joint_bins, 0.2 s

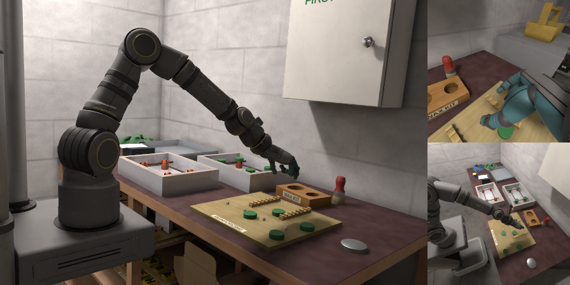R joints -23 25 -38 109 -19 7 96, 587 -114 946, 55 25 -80, 33 -94 -7, 33, tips 13 8 105, 13 70 105, 6 37 62. Torso joints 512. Camera -231 -779 1199, 63 76 -17, 78 -63 6

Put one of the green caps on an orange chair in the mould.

184 117 160 148 104 88 125 105 128 128 128 128 128 128 128 128 128 128
